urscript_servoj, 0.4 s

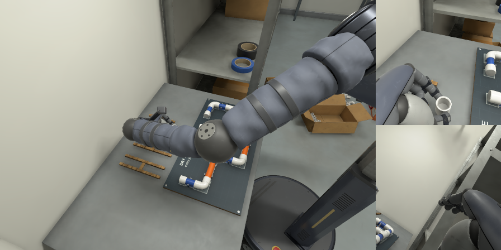R joints -47 39 -19 122 -4 33 13, 259 -102 152, 61 61 -50, 36 35 86, 96, tips 15 -12 123, 21 106 124, 4 106 125, -13 107 122, -28 104 102. L joints 23 56 -37 54 126 -66 -50, 469 412 52, -26 -57 -78, -91 41 0, 10, tips 15 -28 124, 15 -63 126, 7 -44 64, -10 -41 57, -22 -41 51. Torso joints 841. Camera -36 718 700, 54 -41 -73, -61 -79 -1
servoj([-0.8206, 0.6798, -0.3245, 2.1228, -0.0628, 0.5786, 0.2313]) # right
rq_move(0) # right
set_thumb([0.015, -0.012, 0.123]) # right
set_index([0.021, 0.106, 0.124]) # right
set_middle([0.004, 0.106, 0.125]) # right
set_ring([-0.013, 0.107, 0.122]) # right
set_little([-0.028, 0.104, 0.102]) # right
servoj([0.4075, 0.9761, -0.6393, 0.9389, 2.1908, -1.1540, -0.8720]) # left
rq_move(228) # left
set_thumb([0.015, -0.028, 0.124]) # left
set_index([0.015, -0.063, 0.126]) # left
set_middle([0.007, -0.044, 0.064]) # left
set_ring([-0.010, -0.041, 0.057]) # left
set_little([-0.022, -0.041, 0.051]) # left
set_torso([0.841])

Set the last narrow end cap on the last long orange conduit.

servoj([-0.8222, 0.6806, -0.3234, 2.1268, -0.0627, 0.5755, 0.2309]) # right
servoj([0.3851, 1.1870, -0.7025, 1.4217, 2.0534, -1.0682, -0.8705]) # left
rq_move(255) # left
set_thumb([0.017, -0.046, 0.119]) # left
set_index([0.018, -0.045, 0.120]) # left
set_middle([0.007, -0.045, 0.063]) # left
set_ring([-0.010, -0.042, 0.056]) # left
set_little([-0.022, -0.042, 0.050]) # left
set_torso([0.840])
